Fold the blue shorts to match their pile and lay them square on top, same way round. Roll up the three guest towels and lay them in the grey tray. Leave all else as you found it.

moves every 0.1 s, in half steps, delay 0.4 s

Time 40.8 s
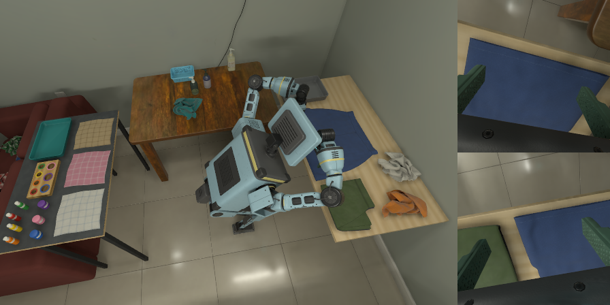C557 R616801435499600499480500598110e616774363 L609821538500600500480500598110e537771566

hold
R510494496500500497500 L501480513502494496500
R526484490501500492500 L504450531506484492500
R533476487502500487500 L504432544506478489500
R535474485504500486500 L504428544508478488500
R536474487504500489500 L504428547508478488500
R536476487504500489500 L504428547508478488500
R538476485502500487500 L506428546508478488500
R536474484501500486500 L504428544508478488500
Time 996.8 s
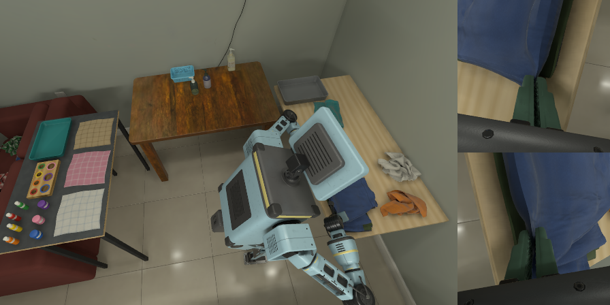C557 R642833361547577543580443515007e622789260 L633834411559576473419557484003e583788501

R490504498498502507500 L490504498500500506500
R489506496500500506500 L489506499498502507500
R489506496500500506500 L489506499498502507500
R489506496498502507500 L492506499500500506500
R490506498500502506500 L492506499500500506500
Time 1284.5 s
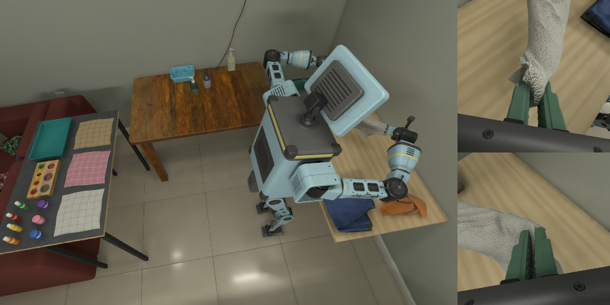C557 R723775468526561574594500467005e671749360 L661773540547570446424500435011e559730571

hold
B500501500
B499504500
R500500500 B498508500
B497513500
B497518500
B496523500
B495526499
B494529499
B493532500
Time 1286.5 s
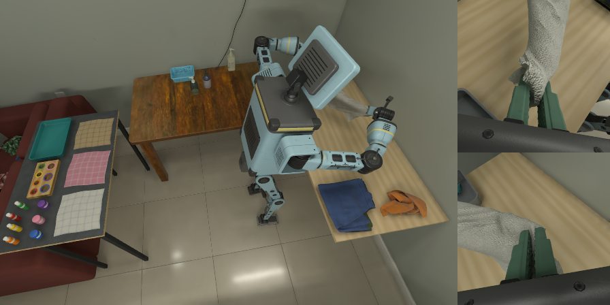C557 R710775506527561574594500467005e657749396 L648773578547570446424500435011e546730607

B496520500
B497515500
B498510500
B499506500
hold
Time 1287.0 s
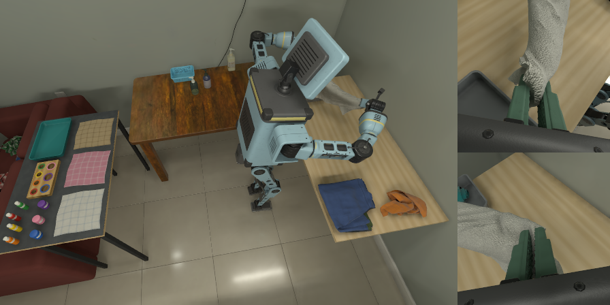C557 R704775521527561574594499466005e651749412 L642773593546570446424500435011e540730623

hold
hold
hold
hold
hold
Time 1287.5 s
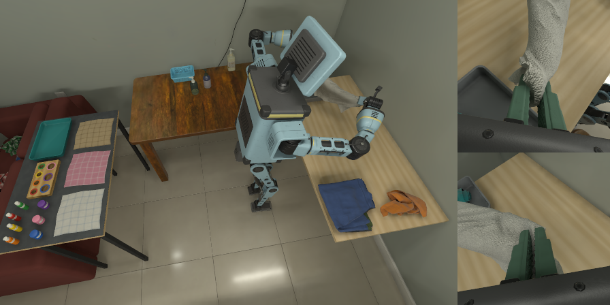C557 R703775524527561574594499466005e650749417 L641773597546570446424500435011e539730628

hold
hold
hold
hold
hold
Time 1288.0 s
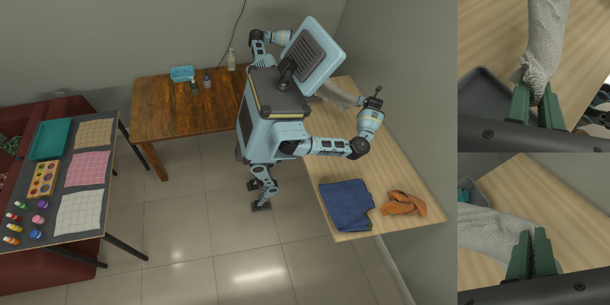C557 R703775524527561574594499466005e650749416 L641773597546570446424500435011e539730628

hold
hold
hold
hold
R496508496 L496508496
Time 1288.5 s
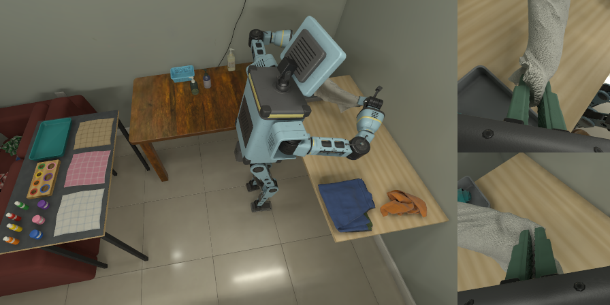C557 R703775524527561574594500466005e650749416 L641773597546570446424500435011e539730628

R495516491 L495516491
R492520488500498500500 L494518490
R492518488 L491520490500502500500
R492520488 L492522488
R491522490500498500500 L491522487
R489524488 L489524488499500499500
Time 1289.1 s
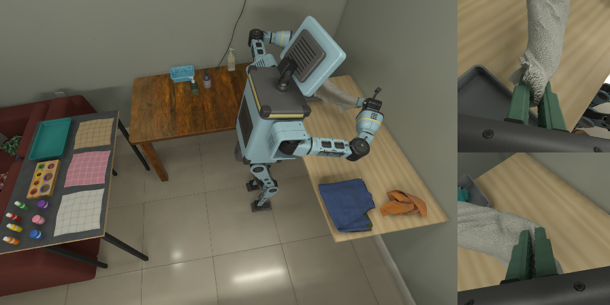C557 R702777523527561574594499467005e649750415 L640776595546570446424500435011e538729627

R490524485500498500500 L489524488499502499500
R488526484 L490524485
R490526485499498501500 L490526485
R488526487 L487526485
R485526486500498500500 L487526485500502500500
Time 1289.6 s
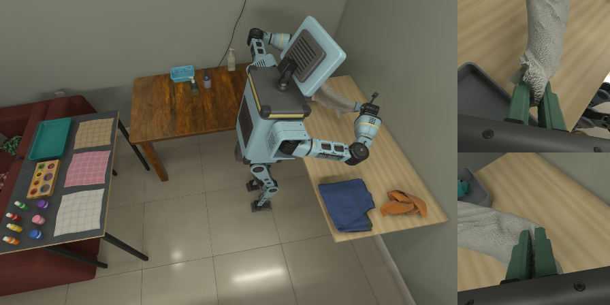C557 R700783520526561575595500468005e648753411 L638782592546569445423500436011e537728627

R485528484 L485528484
R485528484500498500500 L485528484500502500500
R484530482500496500500 L484528485
R484530482 L483528483500502500500
R483532483 L483528483500502500500
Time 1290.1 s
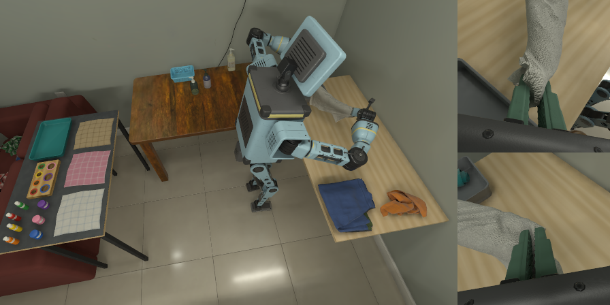C557 R696790515524562575595500469005e647757406 L635789588545569444422500437011e537727627

R483532483500498500500 L483530483500502500500
R483532483 L481530482500502500500
R481532482500498500500 L481530482500502500500
R483532481 L483530483
R481532482500498500500 L481530482500502500500
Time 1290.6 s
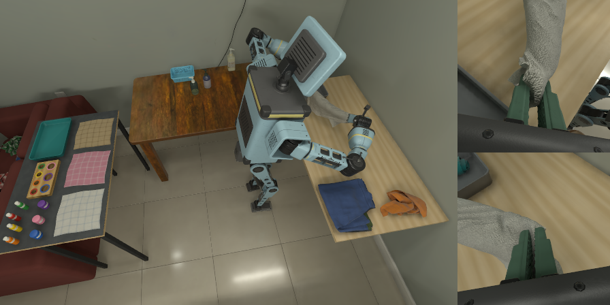C557 R692799511523562575596500471005e644762400 L630797583544569443421500438011e536727627

R483534483500496500500 L483530481
R481534482 L481530482500502500500
R481532482 L481530482500504500500
R481532482500498500500 L481532482
R483532483 L483530483500502500500
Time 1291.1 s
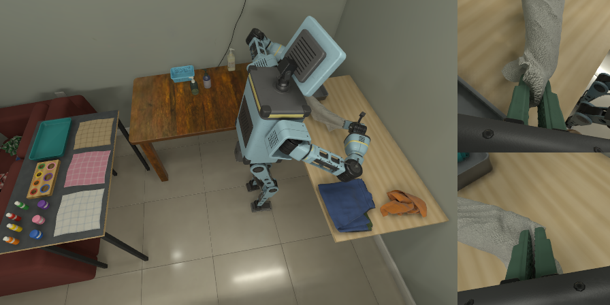C557 R686809505521561576596500473005e640767394 L625806577544569443420500439011e537729627

R484534482500498500500e491506484 L483530483500502500500
R483532483500496500500 L481530482500504500500
R483530483 L483530483
R483530483500498500500 L483530483500502500500
R483532483 L483528483500502500500
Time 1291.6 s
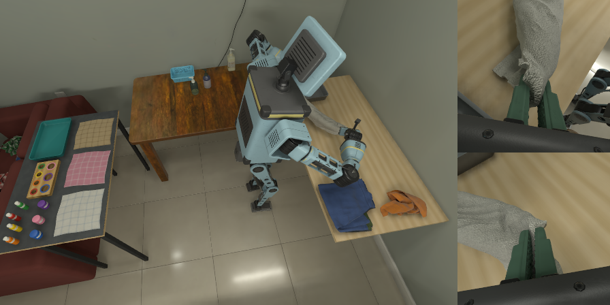C557 R681818500520561576597500474005e637771389 L620815573542569441419500441011e538732628

R484530485501498499500 L483526483500504500500
R484530485501496499500 L484528485
R484530485 L485526486500502500500
R484528485 L485524486500502500500
R485526486500498500500 L484524485500502500500
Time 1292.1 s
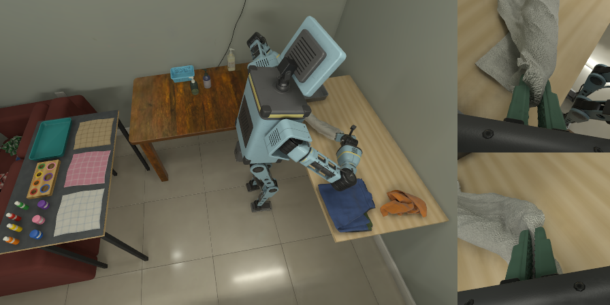C557 R677825496519561577597500476005e634773386 L615822568541569440418500443011e539735628

R487526485 L482524486500504500500
R488526487500498500500 L485520486
R487524488 L487520488501502499500
R487522488503498500500 L487518488501502501500
R487522488 L488518489500502500500
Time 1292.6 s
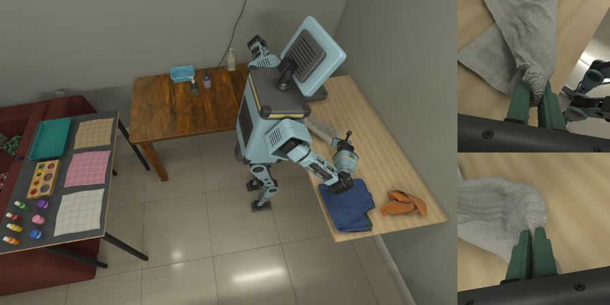C557 R673833492518560578598500478005e631776383 L611829564539569439416500445011e540740628

R489520488 L489516488500504500500
R488520489500498500500 L489516488
R489518491 L489514491500502500500
R492516491 L491514492
R495508494 L495508497500502500500
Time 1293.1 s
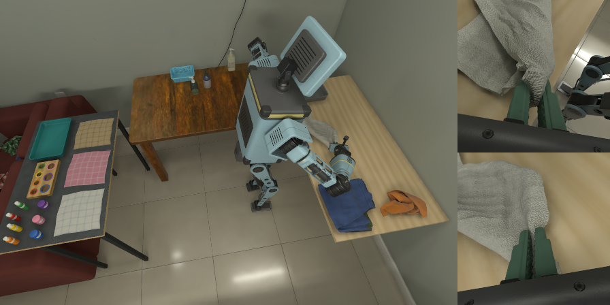C557 R669840489517559579598500479005e628779381 L607835561538569439415500447011e540744628

L499502499
hold
hold
hold
hold
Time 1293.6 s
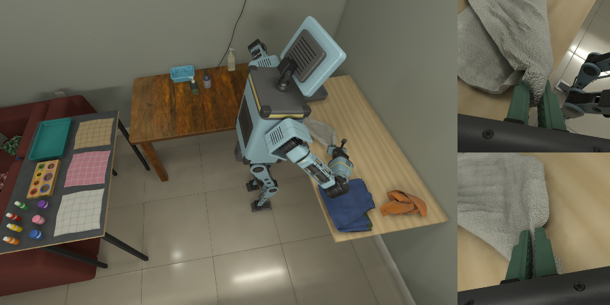C557 R667843486516559579598500480005e626780379 L605838559537569438414500449011e541747628

R500500500
R500500500501498499500
hold
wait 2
R505490503 L505490503500498500500
R509478508499502501500 L509478508
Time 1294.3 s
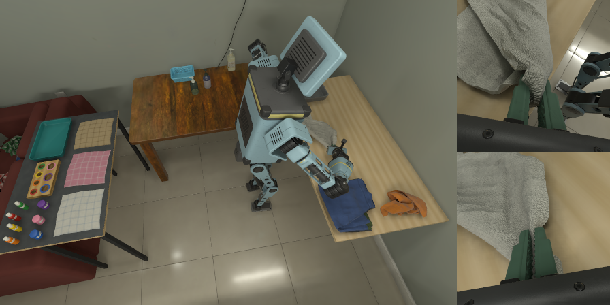C557 R667843487516559579598500481005e626780379 L605838559537569438414500449011e541747628

R511472512 L512472511500498500500
R511472512 L512472511
R513470512500502500500 L513472512500498500500
R515468514 L515470514
R515466514499502501500 L516468515501498499500
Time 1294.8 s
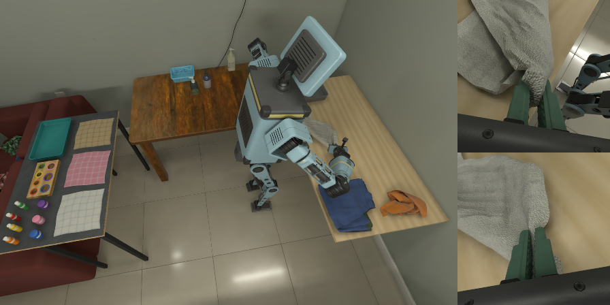C557 R669840488517559579598500480005e627779379 L607835560537569438414500448011e541745628

R516464515e516480510 L516466515500496497500
R517464517499502499500 L517464517499496499500
R517462519499502499500 L519462518500496500500
R517462519499502501500 L519462518
R520460520 L520462520500498500500
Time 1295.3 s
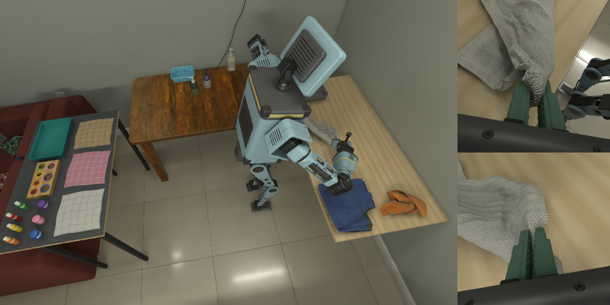C557 R672832491517560578598501478005e630776381 L611826564539570440416500446011e540738628

R520460520500502500500 L521460521500496500500
R521458521500502500500 L521460521
R521458521500502500500 L521458521499498499500
R521458521499502501500 L520458522499496499500
R524458524500502500500 L521458524500496500500
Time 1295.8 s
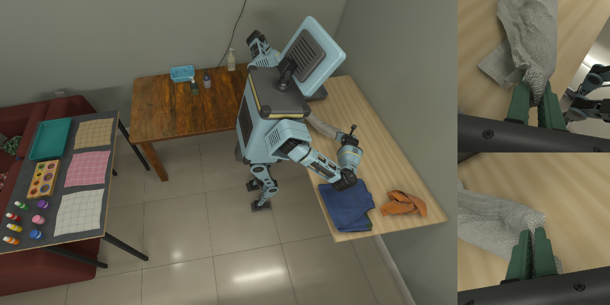C557 R678821497519561577597500476005e634772385 L616816569540570441417500444011e538731628

R524458524500504500500 L523458523
R524460524 L524460524500498500500
R524460524499502499500 L522460525500496500500
R522462525499502499500 L522462525500496500500
R524464524 L522464525500496500500
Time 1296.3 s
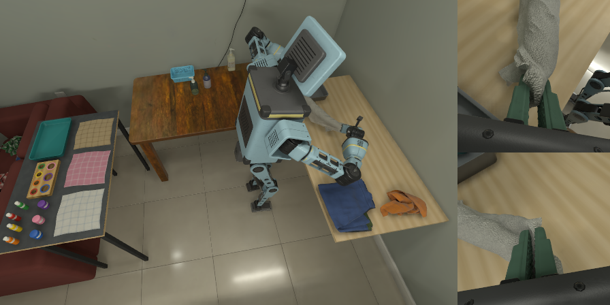C557 R684809503520561577597501474005e639768390 L622804575542569442419500441011e536726627

R524464524499502501500 L524466524
R524466524500504500500e515476529 L524466524500498500500
R524470524 L524468524
R524472524500502500500 L522470525500498500500
R524472524 L522474525500496500500
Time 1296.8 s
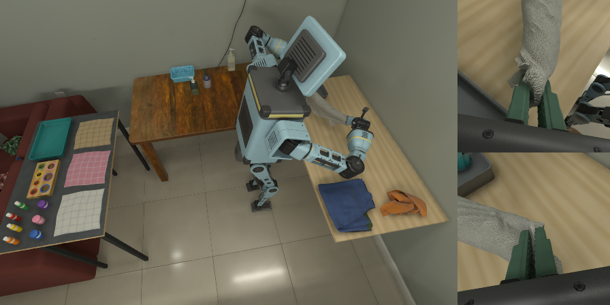C557 R690799510522562576596500472005e643763398 L628794582544570443421500439011e535723626

R524472524500502500500 L523474523
R524476524 L523476523
R523478523500502500500 L520478522500498497500
R521478521 L520480522
R520480520500502500500 L519480521500498500500
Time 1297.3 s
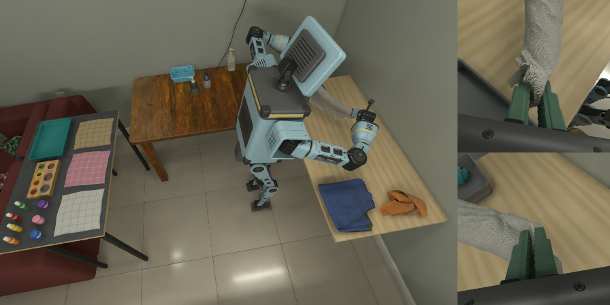C557 R697791517523562575596500470005e647758406 L634785589545570444422500437011e536725627

R519484518500504500500 L519482518
R516486515 L516486515500498500500
R509492510 L509492510
R503498503
hold
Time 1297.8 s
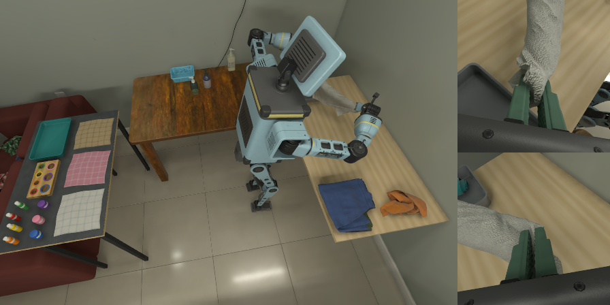C557 R703785523524562575595501469005e648754415 L640780595546569445423500436011e538729627

hold
hold
hold
hold
hold
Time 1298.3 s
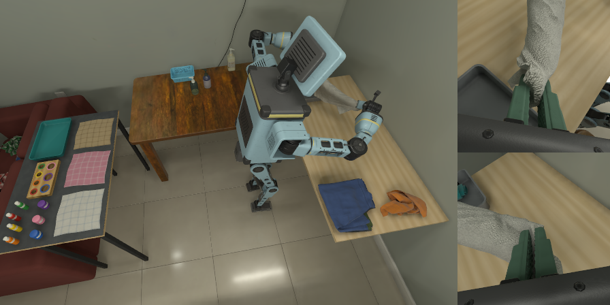C557 R704783525525562575595500468005e649753418 L641778597546569445423500436011e539731628

hold
hold
hold
hold
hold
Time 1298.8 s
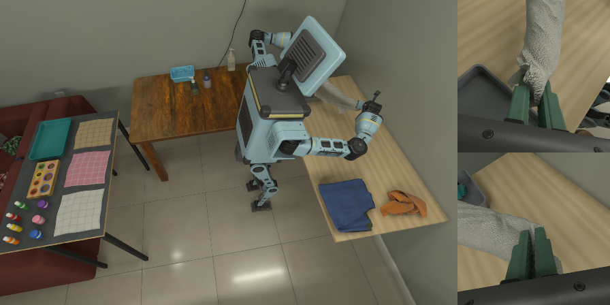C557 R704783525525562575595500468005e649753418 L641778597546569445423500436011e539731628

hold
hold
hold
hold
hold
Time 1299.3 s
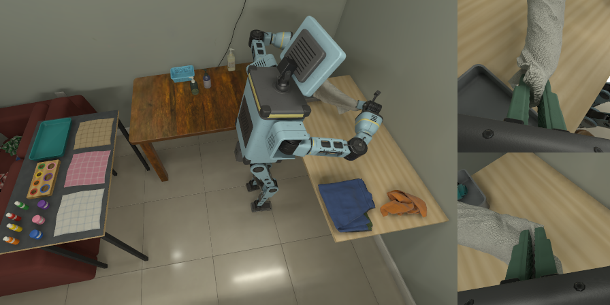C557 R704784525525562575595500468005e649753418 L641778597546569445423500436011e539731628

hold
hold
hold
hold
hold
